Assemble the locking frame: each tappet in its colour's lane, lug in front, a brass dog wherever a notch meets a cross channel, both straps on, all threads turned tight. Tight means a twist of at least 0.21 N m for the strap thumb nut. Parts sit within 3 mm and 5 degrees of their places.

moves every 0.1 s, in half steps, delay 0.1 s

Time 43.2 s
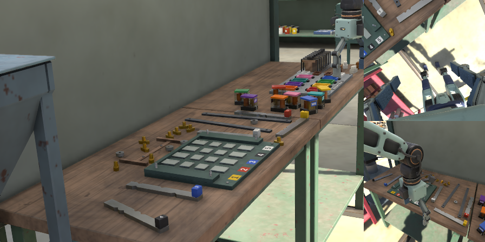C517 R631606702500600500576500564138e687498645

hold
B503501502
B510505506
B519511512
B528516519
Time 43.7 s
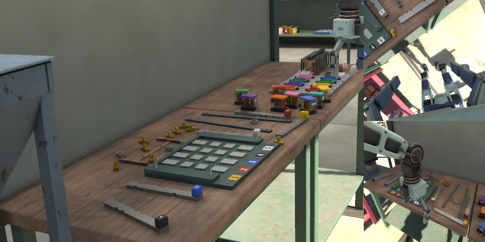C517 R627606702500600500576500565138e685498646

B536520524
B543524529
B549528532
B553530535
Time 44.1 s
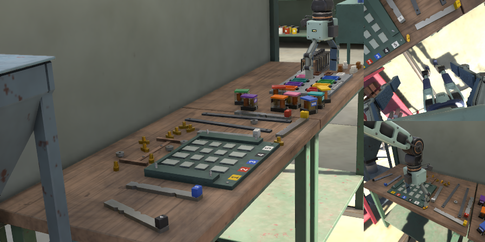C517 R603606702500600500570500571138e667498650

B556532537
B557533538
B556533538
B554531537
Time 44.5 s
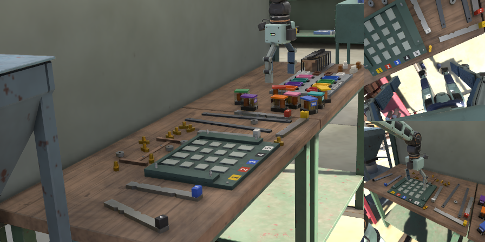C517 R568606698500600500562500579138e638498654

B551529534
B547526531
B540523527
B532518521
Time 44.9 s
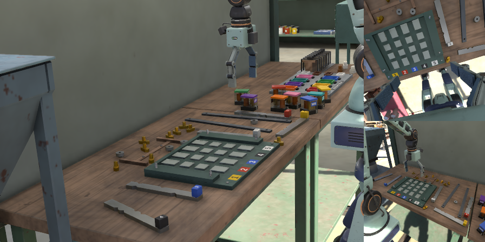C517 R537606691500600500553500585138e611498655

B523513516
B515508510
hold
hold
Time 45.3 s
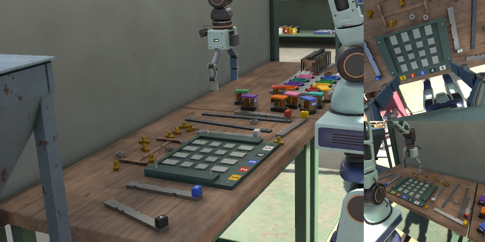C517 R525606688500600500550500587138e597498654

hold
hold
hold
hold
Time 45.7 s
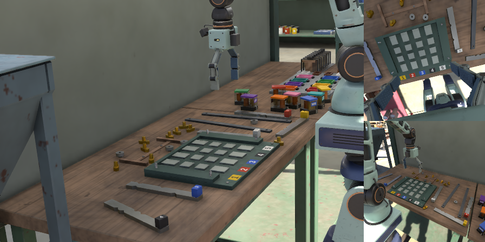C517 R525606688500600500550500587138e597498654

hold
R513500513
R528500530500498500500
R549500549500492500500
R564500564500484500460
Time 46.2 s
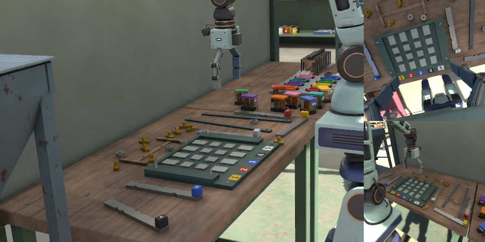C517 R528606691500600500549500587138e599498655

R573500578500472500460
R579500584500464500460
R579500586500460500460
R581500585502460498460
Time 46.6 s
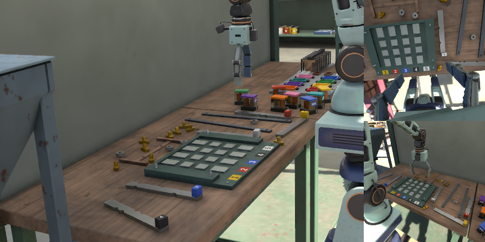C517 R544606707499600500531501595114e604497656

R581500583502460498460
R583500583502458500460
R583500583502458500500
R581500583502458498500
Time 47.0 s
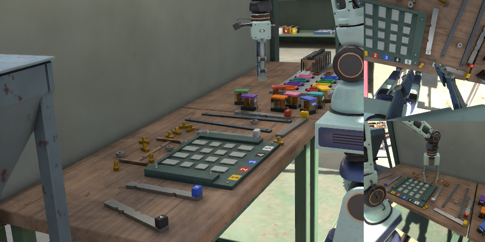C517 R562606726499600500500500600056e606497660

R579500584500458498500
R581502585500458498500
R579510584502458500500
R575524578502458500500
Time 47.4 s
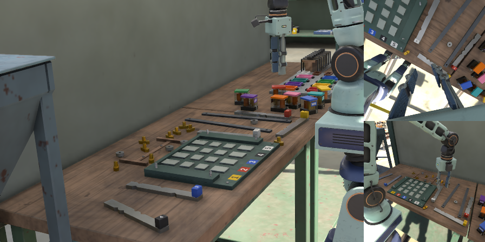C517 R580606744500600499469501595045e603499668

R556560559502458500500
R536594540502458500500
R521612523502458500500
R511616513502460500500
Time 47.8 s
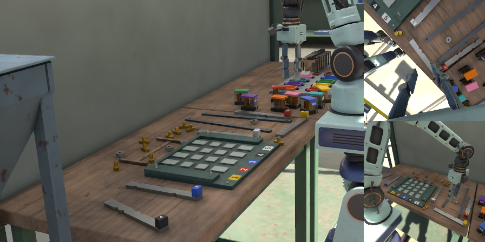C517 R594619758500600499441501581045e599504683

R506614508504462500500
R502610504502468500500e485538557
R500594500502478500500e485538551
R498574500502488500500e490532539
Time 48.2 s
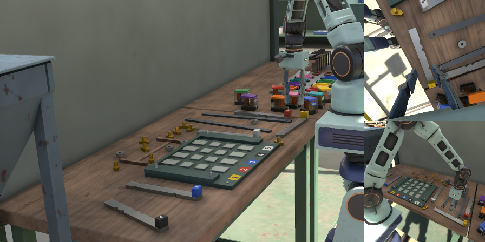C517 R596646760500600499420501560045e595515700

R500552500
R500534500
R498516498
hold
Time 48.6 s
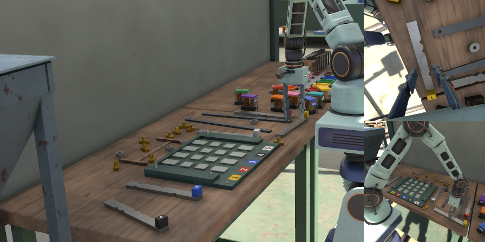C517 R596656760500600500418500557045e595519704

R500500500
hold
hold
hold
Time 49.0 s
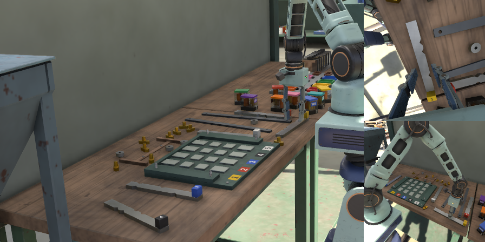C517 R596657760500600500418500557045e595519704

R502512500
R504524502500502500493
R502526502
R500518502
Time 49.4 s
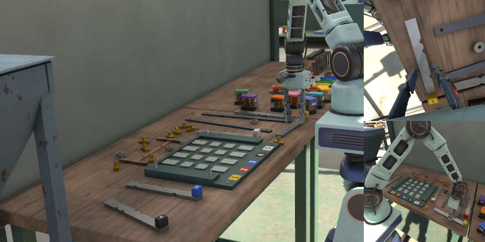C517 R596660760500600500418500558042e595520706

R500510500
hold
hold
R500500500500500500462
hold
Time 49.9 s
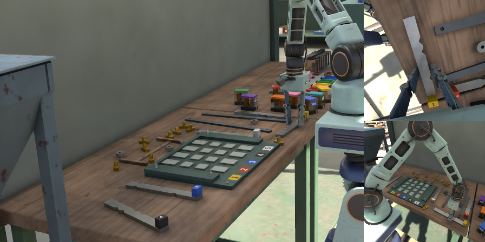C517 R596662760500600500418500558038e595522708

hold
hold
hold
hold
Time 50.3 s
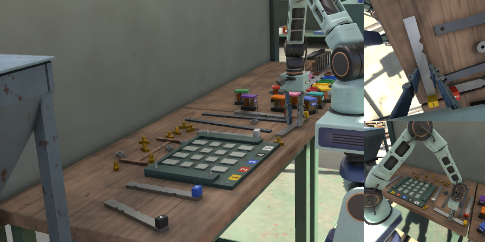C517 R596662760500600500418500557029e595522708

R500482500
R498460498
R489438489502502500500
R476426473500504500500
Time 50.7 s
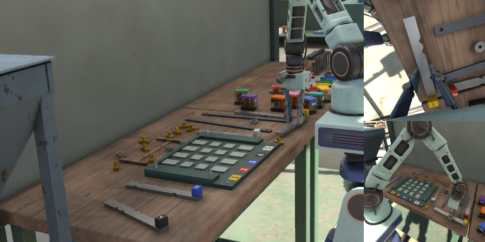C517 R596659760500600500418500558029e595520705

R459442452500512500500
R446468439500520500500e473472444
R440488429500524500500
R436494428498526500500
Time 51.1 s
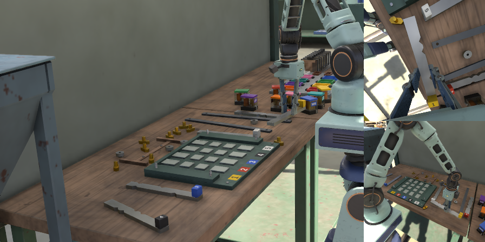C517 R586648749500600501426500567029e590510690

R438496428498528500500
R440496429498528500500
R438494430500528500500
R438496430500528500500
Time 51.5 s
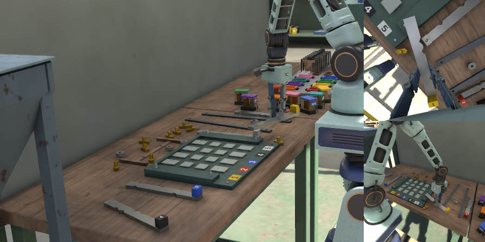C517 R574648735500600500440500580029e586508682

R438496428498528502500
R440496429498528502500e477496451
R440494431498528500500e473498451
R438496428498530500500e477500455
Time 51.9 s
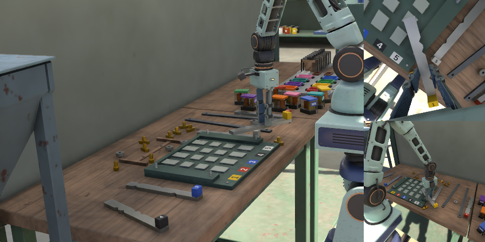C517 R559648718500600500462500592029e579507669

R438496428500530500500e481502453
R440496427500528500500
R440494429498528500500
R440496429498528502500
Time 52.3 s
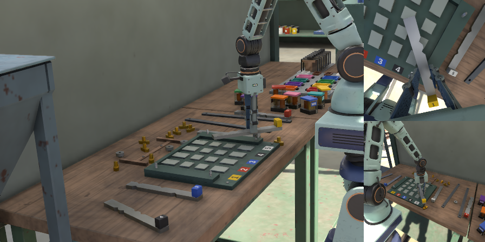C517 R547648704501600501481500598029e576507661

R438496430500528502500
R438496430500528500500
R438494430498528500500
R440496429498528502500e479514451
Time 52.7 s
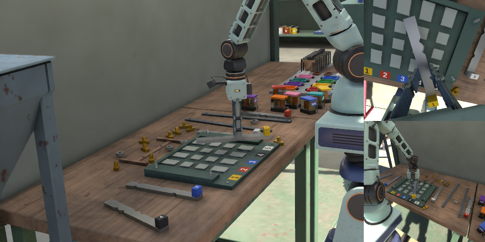C517 R533648688501600500503500600029e572508651

R442496429500528502500e479516447
R440494429500528500500e481518451
R438494430500528500500
R438496432500528502500
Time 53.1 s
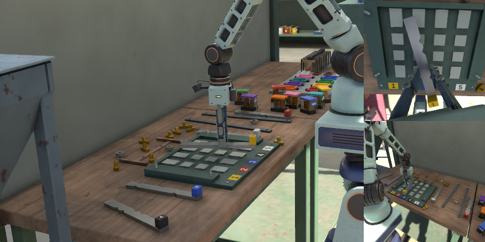C517 R519648673501600500525500597029e567512639

R440498431500528502500
R442500431498524502500
R448508441498516502500
R461518454500508500500
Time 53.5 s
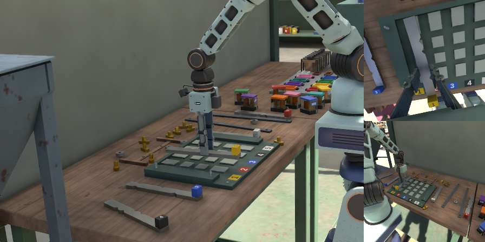C517 R505648657500600500545500589029e562517629

R476524473500504500500
R489520489
R498510498
hold
